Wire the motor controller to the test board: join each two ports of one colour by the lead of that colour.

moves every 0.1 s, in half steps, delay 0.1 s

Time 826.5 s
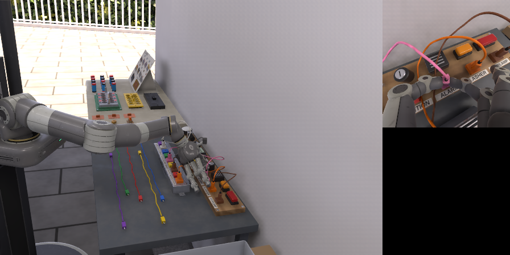C523 R533698591563577488481501402008t500483656i530607670m500514659r470607670e435625519

Ri500492504r500494503
R500506496i500493504r500492504
R500510498t500521487i500493504r500493504
R500514498r500494503
R502518500
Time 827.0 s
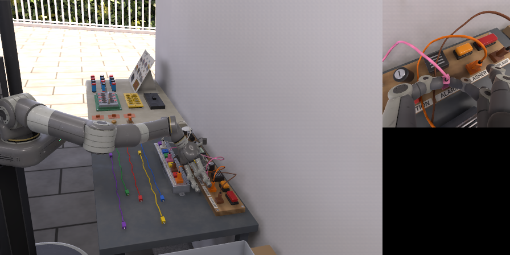C523 R533699591563577488481501402007t500483656i530598675m500514659r470598675e435625519

R502522500
R504524498
R504528498e500518502
R504528500i500498500r500499500e500518502
R504528500e500514502
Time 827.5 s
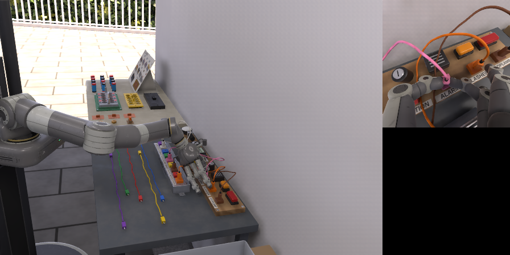C523 R533700591564576488481501402008t500483656i530596676m500514659r470596676e436626520

Re500512502
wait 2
R502516500
R500506502
R498500502
R498496502500500500500
